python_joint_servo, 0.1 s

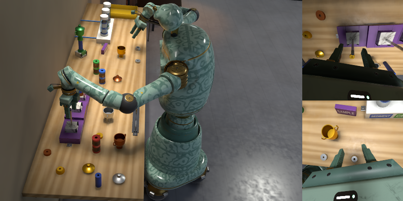R joints 109 125 -94 128 -106 74 -33, 340 -496 117, 49 13 -86, 26 -97 0, 54. L joints 97 47 -66 70 129 -136 -124, 604 381 154, -1 1 -100, -26 -97 0, 56. Torso joints 225. Base. Camera 314 1604 1259, -6 -77 -63, -100 0 9
right.servo_j([1.902, 2.175, -1.643, 2.243, -1.858, 1.294, -0.577])
right.gripper.move(0.054)
left.servo_j([1.686, 0.818, -1.154, 1.221, 2.259, -2.366, -2.159])
left.gripper.move(0.056)
torso.move(0.225)
base.move(0.000, 0.000, 0.000)

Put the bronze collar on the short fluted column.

right.servo_j([1.902, 2.174, -1.642, 2.244, -1.860, 1.294, -0.575])
left.servo_j([1.769, 0.803, -1.166, 1.156, 2.309, -2.424, -2.127])
